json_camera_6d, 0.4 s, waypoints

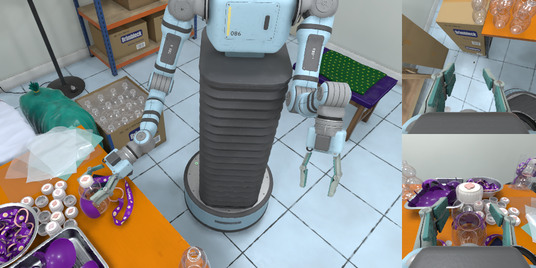R -356 175 959, -72 65 -26, -67 -54 50, 86. L 302 130 779, -9 97 21, -84 -19 51, 60. Camera 943, 1 -68 -73
{"right": {"position": [-0.356, 0.175, 0.959], "rotation": [-0.184, -0.531, -0.827, -0.674, -0.545, 0.499], "gripper": 0.086}, "left": {"position": [0.302, 0.130, 0.779], "rotation": [-0.539, 0.135, -0.832, -0.838, -0.185, 0.513], "gripper": 0.060}}

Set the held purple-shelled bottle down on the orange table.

{"right": {"position": [-0.331, 0.149, 0.964], "rotation": [-0.215, -0.498, -0.840, -0.676, -0.545, 0.496], "gripper": 0.096}, "left": {"position": [0.302, 0.130, 0.779], "rotation": [-0.539, 0.134, -0.832, -0.838, -0.186, 0.513], "gripper": 0.060}}
